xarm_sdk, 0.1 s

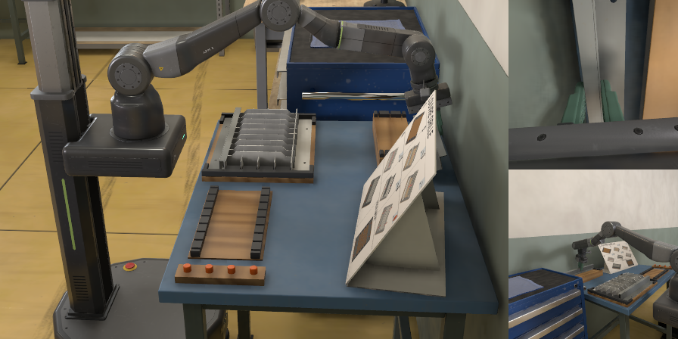R 873 -48 72, 26 0 -97, -97 -1 -26, 17. Base. Camera 584 -1818 853, -10 89 -45, 100 9 -3
arm.set_servo_cartesian([872.7, -47.7, 71.9, -165.0, -0.1, -89.7])
arm.set_gripper_position(133)
base.move(0.0, 0.0, 0.0)

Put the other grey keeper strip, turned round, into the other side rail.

arm.set_servo_cartesian([858.3, -43.0, 124.1, -166.1, -0.4, -83.2])
arm.set_gripper_position(1)
base.move(-0.1, -0.1, 0.0)
